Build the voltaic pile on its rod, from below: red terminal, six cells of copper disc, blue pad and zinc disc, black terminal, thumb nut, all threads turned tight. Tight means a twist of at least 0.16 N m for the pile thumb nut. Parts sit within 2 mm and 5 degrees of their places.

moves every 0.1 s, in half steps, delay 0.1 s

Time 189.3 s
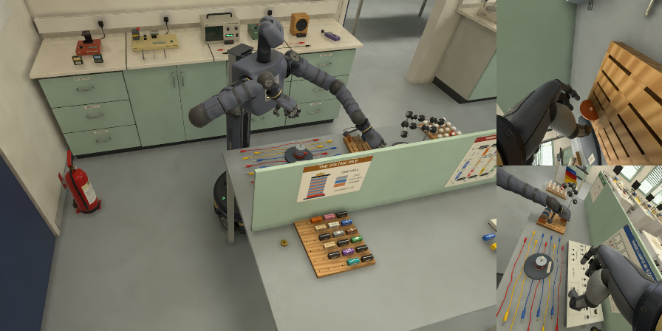C545 R550723559502599511599500487040t515509616i515585617m507543574r490540566l478539560e455706531 L687797587569572509487499599038t515490625i515417625m506457574r490459566l478461560e639758685

L500522500t500497500i500504500
L500514500t500496500i500505500
L500508500i500505500
Lt500496500i500505500
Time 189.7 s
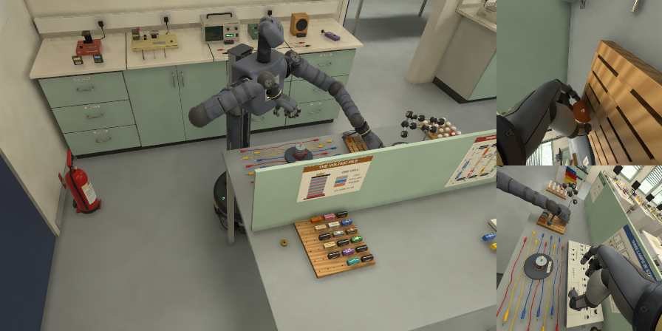C545 R550723559502599511599500487040t515509616i515585617m507543574r490540566l478539560e455706531 L688801586569572509487499599034t515488625i515421625m506457574r490459566l478461560e638760685

Lt500496500i500505500
Li500502500
Lt500498500i500503500
Lt501494499i501507499m500500498r500500498l501500498
Lm500500497r500500497
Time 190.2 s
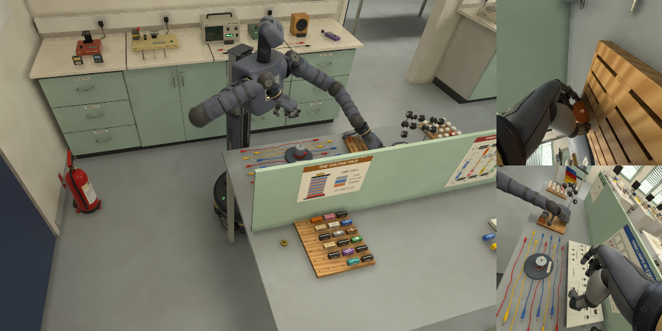C545 R550723559502599511599500487040t515509616i515585617m507543574r490540566l478539560e455706531 L687801587569572509487500599031t515486625i515423626m506457574r490459566l478461560e638760684

Lt501492499i501509499m500500497l501500497
L500492500m500500497r500500497
L500482500m500500497r500500497l500500498
L500472500t500492499m500500497l500500498
